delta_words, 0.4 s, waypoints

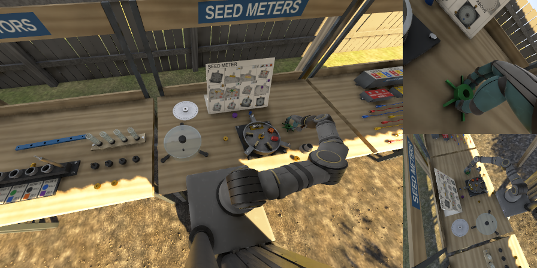R 546 686 488, 0 100 3, -11 -3 99, 29, tips 12 17 104, 19 59 105, 6 59 106. Base. Head -10 58. Camera 701, 0 85 53, 100 0 0

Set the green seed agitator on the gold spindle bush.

R left 16 up 11 near 6 ccw 5 close 15t501516496i500492498m499490496 B500500500
